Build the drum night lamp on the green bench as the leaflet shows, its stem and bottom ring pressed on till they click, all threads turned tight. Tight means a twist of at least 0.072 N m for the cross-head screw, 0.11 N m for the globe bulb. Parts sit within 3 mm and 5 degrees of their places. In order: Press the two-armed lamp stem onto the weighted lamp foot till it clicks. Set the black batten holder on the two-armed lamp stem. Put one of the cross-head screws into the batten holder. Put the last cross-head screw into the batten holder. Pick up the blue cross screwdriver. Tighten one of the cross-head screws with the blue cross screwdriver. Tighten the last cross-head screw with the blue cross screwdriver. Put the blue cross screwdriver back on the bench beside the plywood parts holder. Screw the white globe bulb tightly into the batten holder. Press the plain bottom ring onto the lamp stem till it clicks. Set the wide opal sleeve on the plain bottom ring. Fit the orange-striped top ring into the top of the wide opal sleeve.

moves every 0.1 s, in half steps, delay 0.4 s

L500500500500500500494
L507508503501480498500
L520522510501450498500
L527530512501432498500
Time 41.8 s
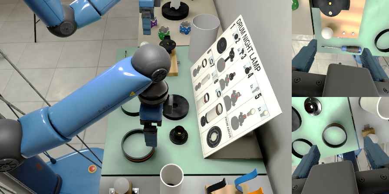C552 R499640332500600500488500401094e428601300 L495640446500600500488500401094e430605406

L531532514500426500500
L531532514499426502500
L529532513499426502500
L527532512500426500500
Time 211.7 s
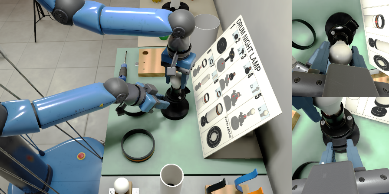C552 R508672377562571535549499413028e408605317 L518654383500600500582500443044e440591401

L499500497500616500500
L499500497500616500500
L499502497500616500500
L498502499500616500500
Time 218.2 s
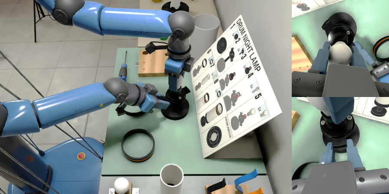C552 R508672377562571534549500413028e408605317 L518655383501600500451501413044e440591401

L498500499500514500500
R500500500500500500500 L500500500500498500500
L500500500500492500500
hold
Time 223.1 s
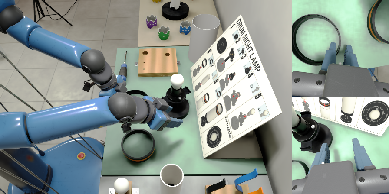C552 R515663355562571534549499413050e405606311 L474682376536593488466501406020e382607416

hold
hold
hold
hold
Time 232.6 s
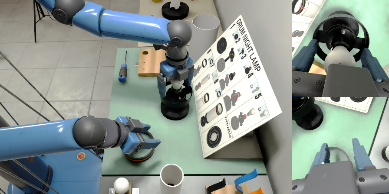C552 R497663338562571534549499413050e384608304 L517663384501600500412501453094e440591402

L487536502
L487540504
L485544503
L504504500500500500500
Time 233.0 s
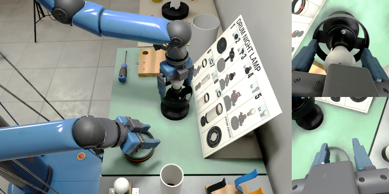C552 R497663338562571534549499413050e384607304 L517664384501600499412501453094e441591402

hold
hold
hold
hold
hold
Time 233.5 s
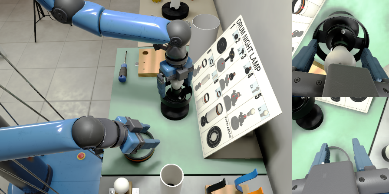C552 R497663338562571534549499413050e384608304 L517663384501600499412500453094e441591402

L499504502502500501500
L497498501
L497464501502500501500
L499424502
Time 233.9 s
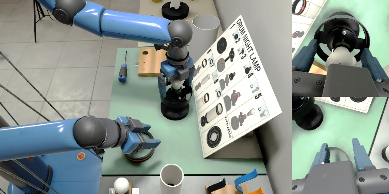C552 R498663338562571534549499413050e384608304 L518663384501600499412500453094e441591402

L499408502
L499410506500498500460
L509426534503482495460
L520448569505464487460
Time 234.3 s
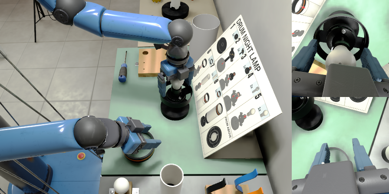C552 R498663338562571534549500413050e384608304 L518661384500600500412500453094e440591402

L527472600504452479460
L532488616501444476460
L532496620500440473460
L532496620499440472500
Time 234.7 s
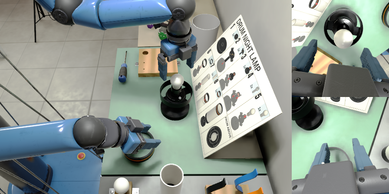C552 R498663338562571534549500413050e384608304 L519642388503600501415503448091e439592403

L531496618495442470500
L531494618493442469500
L533494619490444468500
L533494619488444467500
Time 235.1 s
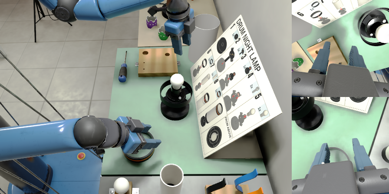C552 R498663338562571534549500413050e384608304 L526638412519598506445516418035e436595411

L533496619485446468500
L531494613484450467500
L524494589485460472500
L516494560490474481500
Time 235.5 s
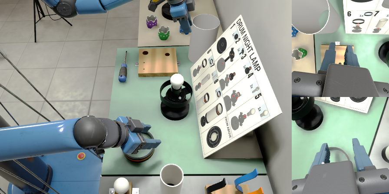C552 R498663338562571534549500413050e384608304 L533637438537592513490518402022e434596420

L508496529497488489500
L502500505500496496500
hold
hold
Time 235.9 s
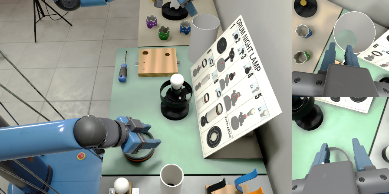C552 R498663338562571534549499413050e384608304 L539636462551584519529503404022e434595427

L515520506
L530540511
L534544513
L530542511499500502500
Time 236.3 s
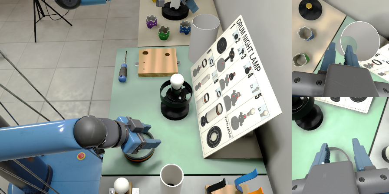C552 R498663338562571534549500413050e384608304 L541635466554582520535500406022e434595428

L525536508
L520528506500500500478
L510516503
L502504501
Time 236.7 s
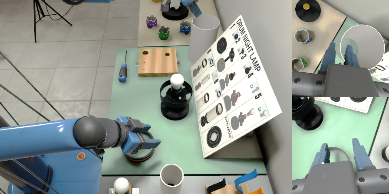C552 R498663338562571534549499413050e384608304 L546642468554582520535500406022e438591430

hold
L500500500
R500500500
hold
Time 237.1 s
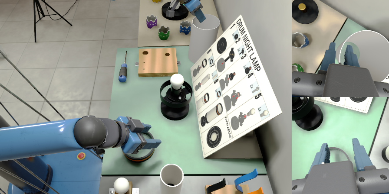C552 R498663338562571534549499413050e384608304 L550649469553582520535500406022e444587432

L500500500
hold
hold
L500480500
L498458499
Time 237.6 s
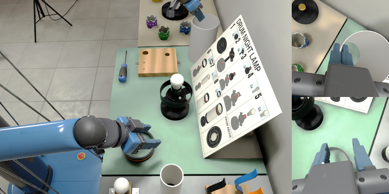C552 R498663338562571534549499413050e384608304 L550649469553582520535500406006e445586432

L494436499500502500500
L488420498
L475404496500502500500
L466396496500502500500
L464392495500504500500
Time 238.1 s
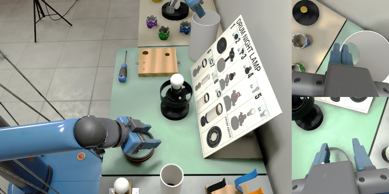C552 R498663338562571534549499413050e384608304 L550643469553582520534500406006e444587432

L463392492500504500500
L463396481500504500500
L463406463500506500500
L466432431499514502500
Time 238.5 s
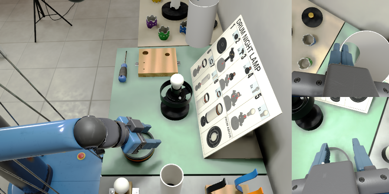C552 R498663338562571534549500413050e384608304 L544622468554582519533500405006e440590431

L471460404499522502500
L477482389499524502500
L481494384499522502500
L481500384499522502500
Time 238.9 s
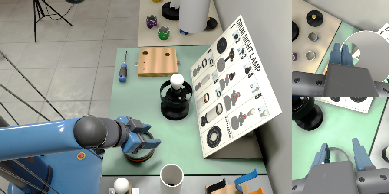C552 R498663338562571534549499413050e384608304 L536600462554582516528500404005e438591430

L481500384500522500500
L481500384498522499500
L481500384498522499500
L483500385498522499500
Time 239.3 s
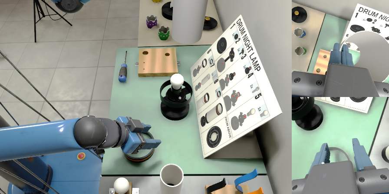C552 R498663338562571534549499413050e384608304 L531597438555583507511501401005e435595423

L483500390498522499500
L484498413498518499500
L489498443500512500500
L494500472
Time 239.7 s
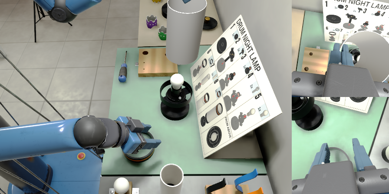C552 R498663338562571534549499413050e384608304 L526597412556583497495501400005e431597414

hold
L500500500498500499500
hold
hold
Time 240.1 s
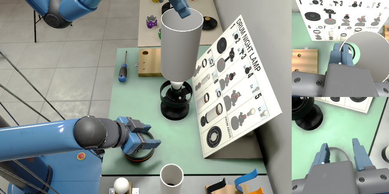C552 R498663338562571534549500413050e384608304 L523597395555583491483501401005e429598409

L492522503499500493500
L485548503498500487500
L480560503497500485500
L480560503498500483500
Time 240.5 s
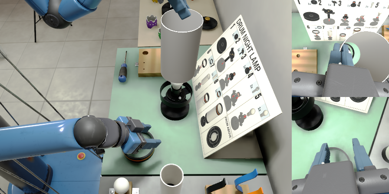C552 R498663338562571534549499413050e384608304 L523597395556582490483500401005e429599408

L482556504497500485500
L485548503498500487500
L493540501499500493500
L498532499
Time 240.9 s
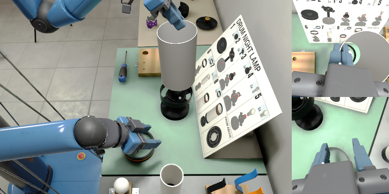C552 R498663338562571534549500413050e384608304 L520608396563577489483500401005e417603410

L498522499
L496514500
L490506502
L487502502
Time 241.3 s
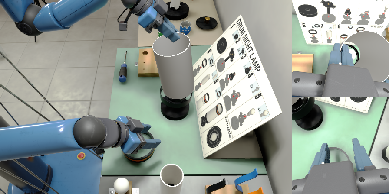C552 R498663338562571534549499413050e384608304 L518618396569571488483500401005e404606411

L497500501500500504500
L510502498501500512500
L520506497502500517500
L522508496504500518500
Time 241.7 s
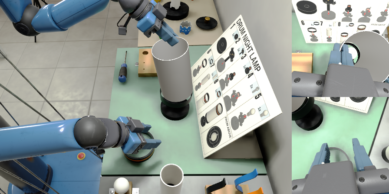C552 R498663338562571534549500413050e384608304 L517621396569571488483500401005e402607412

L522510496502500517500
L520510497502500513500
L510506498501500507500
L503504499
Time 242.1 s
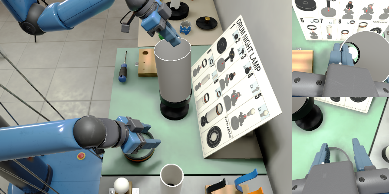C552 R498663338562571534549499413050e384608304 L519622396562578490483500401005e407606411

hold
hold
L500506500
L501510498
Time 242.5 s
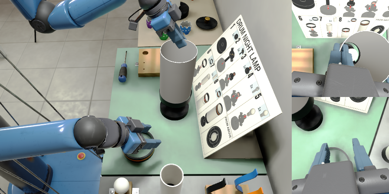C552 R498663338562571534549499413050e384608304 L523623396555583490483500401005e416603410

L501512498
L499516497
hold
hold
L504512497
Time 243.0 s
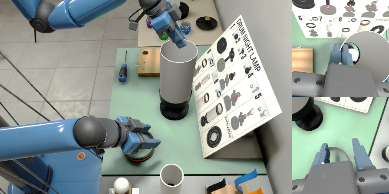C552 R498663338562571534549499413050e384608304 L523623396555583490483500401005e417603410

hold
hold
L501500498
L501490498
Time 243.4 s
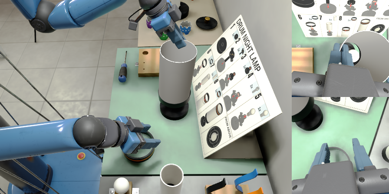C552 R498663338562571534549499413050e384608305 L523624396554584490483500401005e417603410

L495480497499500493500
L489472499498500487500
L480468503495500479500
L473468504493500474500
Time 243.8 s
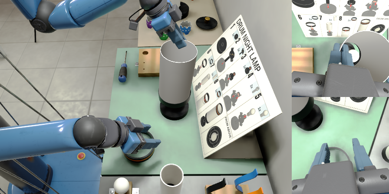C552 R498663338562571534549499413050e384608304 L523623396555583490483500401005e417603410

L478490502496500482500
L490514502
L500520500
L502518501
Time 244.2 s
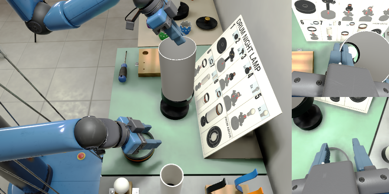C552 R498664338562571534549500413050e384608304 L521619396563577490483501401006e411605411

L495512502
L486504502
L491504500501500507500
L501508498502502514500
